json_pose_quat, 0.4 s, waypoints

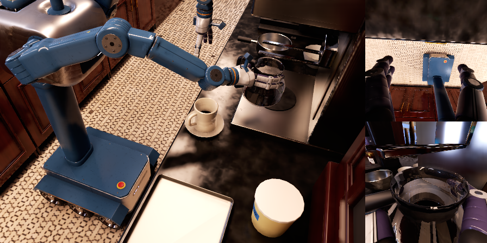R 835 112 167, 73 67 -16, 68 -73 7, 93, tips 0 -56 145, 12 50 147, -12 60 146. L 547 225 126, 0 0 -100, 0 -100 0, 126, tips 0 75 145, 12 -74 147, -12 -74 147. Camera 850 -777 785, -25 65 -72, 93 37 1
{"right": {"position": [0.835, 0.112, 0.167], "rotation": [0.216, -0.698, -0.301, -0.613], "gripper": 0.093, "thumb": [0.000, -0.056, 0.145], "index": [0.012, 0.050, 0.147], "middle": [-0.012, 0.060, 0.146]}, "left": {"position": [0.547, 0.225, 0.126], "rotation": [0.000, -1.000, 0.000, 0.001], "gripper": 0.126, "thumb": [0.000, 0.075, 0.145], "index": [0.012, -0.074, 0.147], "middle": [-0.012, -0.074, 0.147]}}

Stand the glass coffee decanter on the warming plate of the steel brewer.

{"right": {"position": [0.845, 0.128, 0.167], "rotation": [0.215, -0.699, -0.299, -0.613], "gripper": 0.079, "thumb": [0.000, -0.025, 0.144], "index": [0.012, 0.021, 0.144], "middle": [-0.012, 0.027, 0.146]}, "left": {"position": [0.546, 0.225, 0.126]}}
